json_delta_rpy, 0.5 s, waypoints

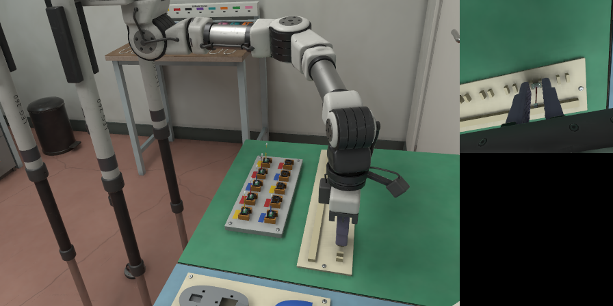R 749 -343 828, 0 0 -100, 0 -100 0, 18. Base. Camera 752 -934 1346, -29 82 -50, 95 29 -8

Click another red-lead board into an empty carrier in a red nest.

{"arm": {"position": {"x": -1.8, "y": 0.4, "z": 3.8}, "grip": 0.00}, "base": {"forward": -0.2, "left": 0.1, "turn_left": 0.0}}
